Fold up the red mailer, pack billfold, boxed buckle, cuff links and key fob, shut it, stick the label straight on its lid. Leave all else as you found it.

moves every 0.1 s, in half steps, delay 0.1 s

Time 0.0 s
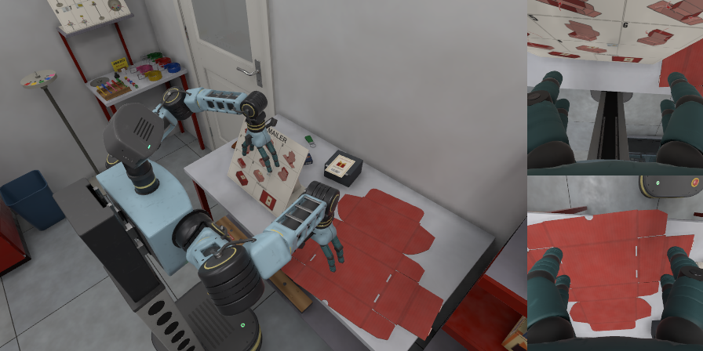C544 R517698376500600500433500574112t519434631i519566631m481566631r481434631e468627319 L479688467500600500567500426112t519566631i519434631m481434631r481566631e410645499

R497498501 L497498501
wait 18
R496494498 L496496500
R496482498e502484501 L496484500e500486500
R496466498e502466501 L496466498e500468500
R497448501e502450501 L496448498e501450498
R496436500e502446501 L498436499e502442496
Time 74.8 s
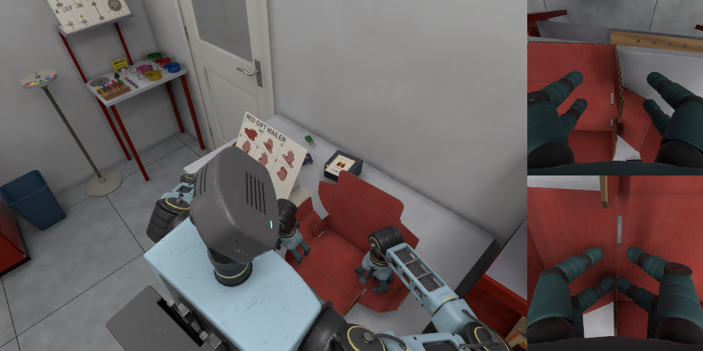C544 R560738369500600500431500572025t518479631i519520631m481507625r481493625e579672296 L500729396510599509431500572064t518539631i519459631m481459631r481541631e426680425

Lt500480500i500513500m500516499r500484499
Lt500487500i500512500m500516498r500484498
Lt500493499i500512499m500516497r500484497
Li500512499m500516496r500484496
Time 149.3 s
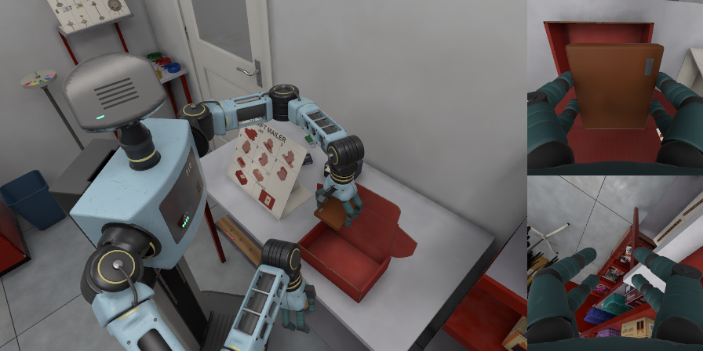C544 R501704332518596478535515593040t518472631i519528631m481528631r481472631e452659279 L534687397499600500432499574082t519548631i519451631m481451631r481548631e501635466

L498638504
L498636504
L498630504
L496622505
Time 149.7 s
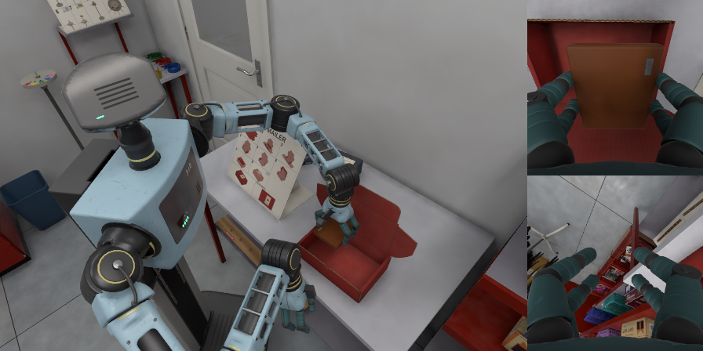C544 R501704332518596478535515593040t518472631i519528631m481528631r481472631e452659279 L534710397499600500432499574082t519548631i519451631m481451631r481548631e500644464

L496614505
L497608505499500497500
L497604505
L497598505
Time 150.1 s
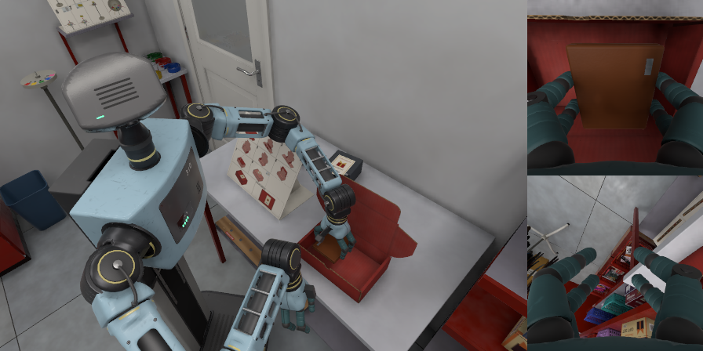C544 R501704332518596478535515593040t518472631i519528631m481528631r481472631e452659279 L534729397499600500433499574082t519548631i519451631m481451631r481548631e499651461

L497582505
L499560506
L497534505
hold
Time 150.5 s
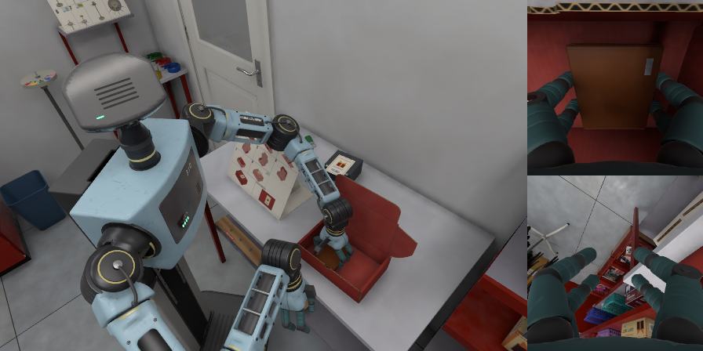C544 R501704332518596478535515593040t518472631i519528631m481528631r481472631e452659279 L534740397500600500433500574082t519548631i519451631m481451631r481548631e498656458

L498504504
hold
hold
hold
hold
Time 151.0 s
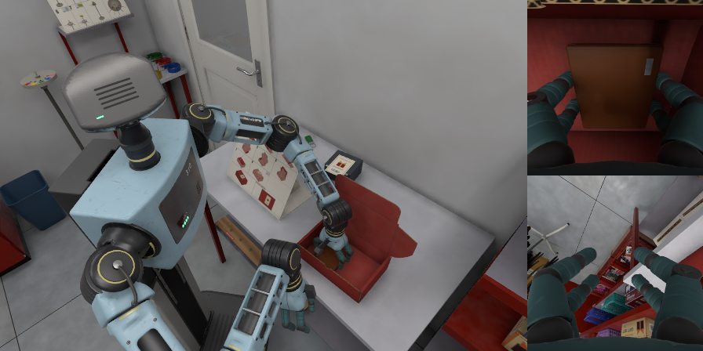C544 R501704332518596478535515593040t518472631i519528631m481528631r481472631e452659279 L534741397500600500433500574082t519548631i519451631m481451631r481548631e498656458

hold
hold
L496498503
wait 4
L500500500t500488500i500520500m500519500r500481500
Lt500501500i500501500m500501500r500501500
Lt500502500i500498500m500498500r500502500
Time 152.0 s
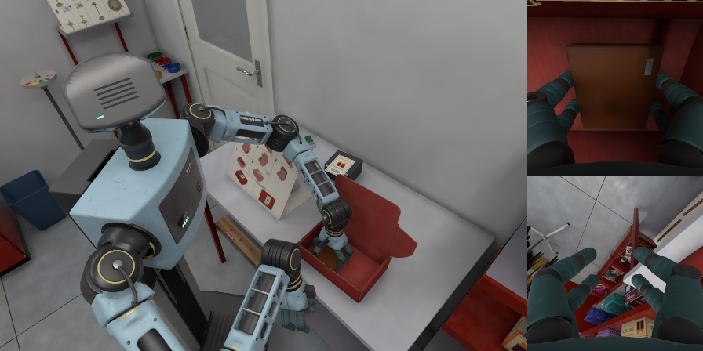C544 R501704332518596478535515593040t518472631i519528631m481528631r481472631e452659279 L534741398500600500433500574083t519549631i519450631m481450631r481549631e498656459

L497498501t500504500i500496500m500496500r500504500
Lt500507500i500493500m500493500r500506500
Lt500507500i500493500m500493500r500506500
Lt500504500i500497500m500497500r500504500
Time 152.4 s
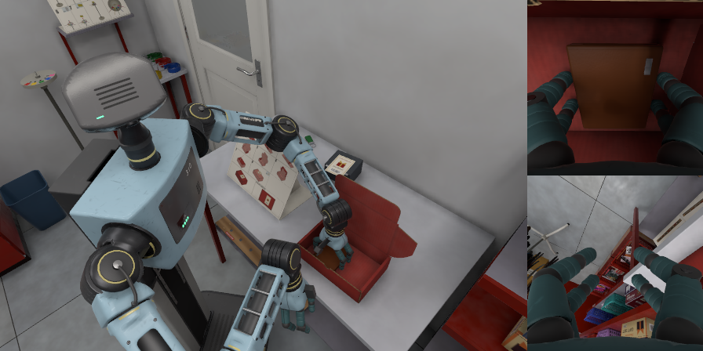C544 R501704332518596478535515593040t518472631i519528631m481528631r481472631e452659279 L534741398500600500433500574097t519556631i519444631m481444631r481555631e498656459

hold
L497482501t500499500
L497450501
L498420499
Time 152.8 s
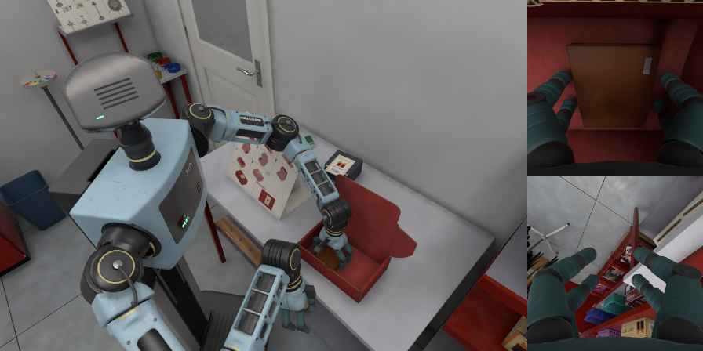C544 R501704332518596478535515593040t518472631i519528631m481528631r481472631e452659279 L534739398500600500432500574098t519557631i519443631m481443631r481557631e498655460

L498404499
L498400499
L500400500
L498416499
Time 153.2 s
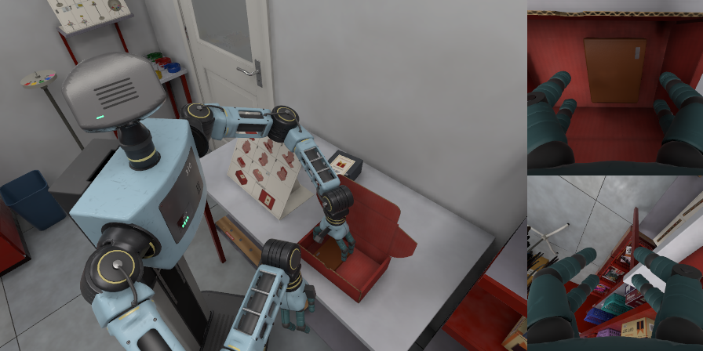C544 R501704332518596478535515593040t518472631i519528631m481528631r481472631e452659279 L534723398501600500433501574097t519557631i519443631m481443631r481557631e499648464

L497448501
L497476501
hold
hold
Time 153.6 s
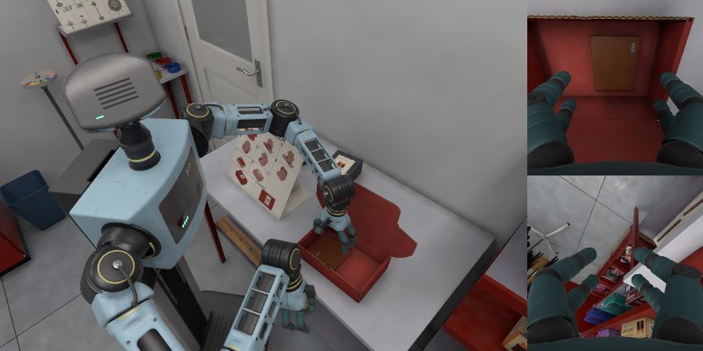C544 R501704332518596478535515593040t518472631i519528631m481528631r481472631e452659279 L534716398500600500433500574097t519557631i519443631m481443631r481557631e500646465

hold
L498456499t500495500i500505500m500505500r500495500
L498410499
L498372499i500505500m500505500r500495500
L497360501t500492501i500510501m500510501r500490501
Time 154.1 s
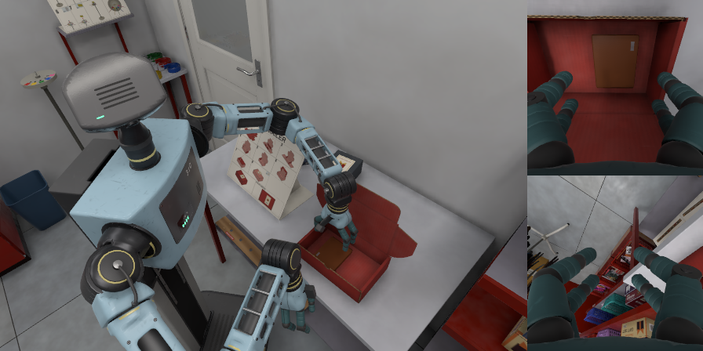C544 R501704332518596478535515593040t518472631i519528631m481528631r481472631e452659279 L534708397500600500432501574089t519552631i519447631m481447631r481553631e500642466

L497358501t500499500i500501500m500501500r500498500
L497358501
L498358504501498503500t500503500
L496358507501496503500r500502500
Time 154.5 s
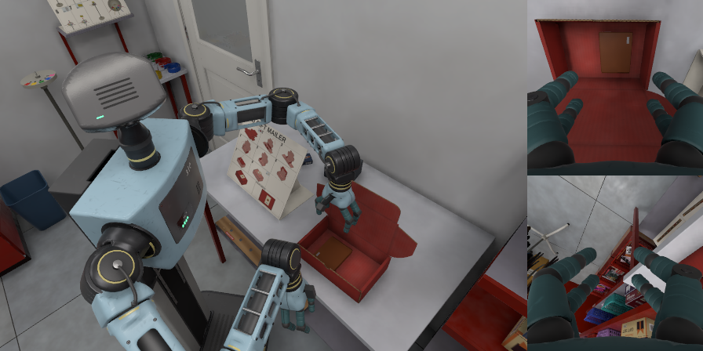C544 R501704332518596478535515593040t518472631i519528631m481528631r481472631e452659279 L534684398501600499432501574084t519550631i519450631m481450631r481549631e501633467

L495362524502486501500
L492372545502472501500e489444522
L488400579500452500500
L485430608500436500500
